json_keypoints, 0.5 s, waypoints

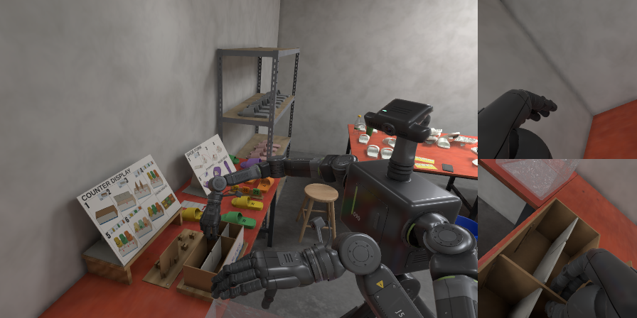R 525 -304 107, -3 3 -100, 44 90 1, 0, tips 16 40 124, 22 56 124, 3 55 122, -10 40 66, -21 39 59. L 531 255 426, 57 -6 -82, -82 9 -57, 96, tips 15 12 123, 21 -106 124, 4 -106 125, -13 -107 122, -28 -104 102. Base. Camera 619 619 867, -19 -90 -40, -98 20 2
{"right": {"points": [528.8, -307.5, 227.3, 520.6, -312.8, 107.2, 529.3, -294.7, 107.5], "thumb": [15.7, 40.3, 123.9], "index": [21.6, 55.8, 124.5], "middle": [3.2, 54.8, 122.3], "ring": [-9.8, 40.3, 66.2], "little": [-21.2, 39.2, 59.4]}, "left": {"points": [463.1, 261.9, 524.0, 484.1, 260.0, 392.4, 578.7, 249.9, 458.8], "thumb": [15.1, 12.0, 123.1], "index": [21.1, -105.7, 124.2], "middle": [4.0, -106.2, 125.3], "ring": [-12.5, -106.9, 121.5], "little": [-28.1, -104.4, 102.2]}, "base": [0.0, 0.0, 0.000]}

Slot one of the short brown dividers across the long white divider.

{"right": {"points": [528.6, -307.6, 226.3, 515.5, -322.9, 106.1, 533.9, -284.7, 106.7], "thumb": [15.7, 28.5, 123.6], "index": [22.6, 65.8, 125.4], "middle": [3.3, 66.9, 124.3], "ring": [-9.9, 40.4, 66.3], "little": [-21.0, 39.1, 60.1]}, "left": {"points": [463.2, 261.5, 524.2, 484.0, 259.6, 392.6, 578.7, 249.5, 458.8]}, "base": [-0.1, 0.0, 0.000]}
